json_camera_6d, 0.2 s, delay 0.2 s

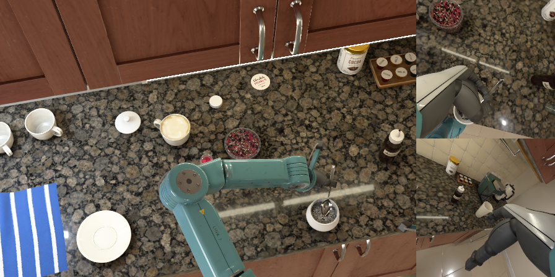R 513 199 1338, 4 47 88, 57 -73 37, 96, tips 15 -12 123, 21 106 124, 4 106 125. L 329 126 1595, 86 30 42, 44 0 -90, 0, tips 19 -36 106, 20 -48 106, 7 -45 62. Camera 1579, -4 -47 -88
{"right": {"position": [0.513, 0.199, 1.338], "rotation": [-0.821, -0.490, 0.294, 0.570, -0.735, 0.367], "gripper": 0.096, "thumb": [0.015, -0.012, 0.123], "index": [0.021, 0.106, 0.124], "middle": [0.004, 0.106, 0.125]}, "left": {"position": [0.329, 0.126, 1.595], "rotation": [0.271, -0.953, 0.135, 0.439, -0.002, -0.899], "gripper": 0.000, "thumb": [0.019, -0.036, 0.106], "index": [0.020, -0.048, 0.106], "middle": [0.007, -0.045, 0.062]}}

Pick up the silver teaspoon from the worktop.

{"right": {"position": [0.513, 0.199, 1.338], "rotation": [-0.820, -0.490, 0.294, 0.571, -0.735, 0.367], "gripper": 0.096, "thumb": [0.015, -0.012, 0.123], "index": [0.021, 0.106, 0.124], "middle": [0.004, 0.106, 0.125]}, "left": {"position": [0.330, 0.131, 1.604], "rotation": [0.272, -0.956, 0.107, 0.432, 0.022, -0.902], "gripper": 0.000, "thumb": [0.021, -0.056, 0.090], "index": [0.023, -0.033, 0.095], "middle": [0.007, -0.045, 0.062]}}
